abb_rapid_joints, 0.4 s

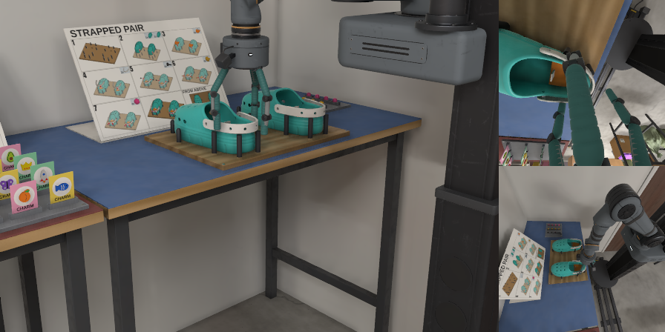R joints -50 51 50 127 7 3 22, 452 118 75, 1 1 -100, -51 -86 -1, 111. Torso joints 868. Base. Camera -588 1031 449, 71 -63 -32, -66 -75 0
MoveAbsJ [-50.2,51.0,50.2,127.2,6.9,2.6,21.8], vmax, fine, tool0;
g_MoveTo 110.9;
Set_torso [867.6];
Set_base [0.0,0.0,0.0];

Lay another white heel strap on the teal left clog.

MoveAbsJ [-51.8,53.1,50.9,125.9,8.4,2.9,19.6], vmax, fine, tool0;
g_MoveTo 101.3;
